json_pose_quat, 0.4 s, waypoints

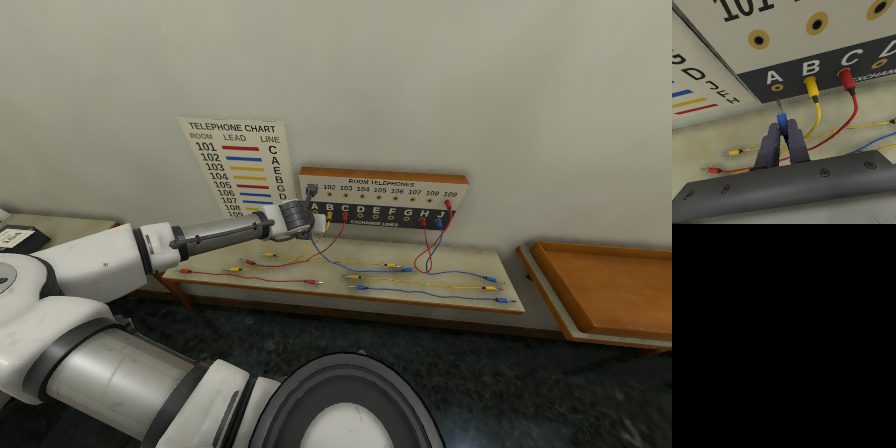R 723 135 184, 65 0 -76, 0 -100 0, 13. Base. Camera 250 8 683, 70 7 -71, 10 -99 0
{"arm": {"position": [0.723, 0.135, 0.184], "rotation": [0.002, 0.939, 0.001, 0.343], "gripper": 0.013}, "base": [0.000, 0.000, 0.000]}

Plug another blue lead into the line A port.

{"arm": {"position": [0.735, 0.134, 0.184], "rotation": [0.002, 0.944, -0.007, 0.331], "gripper": 0.000}}
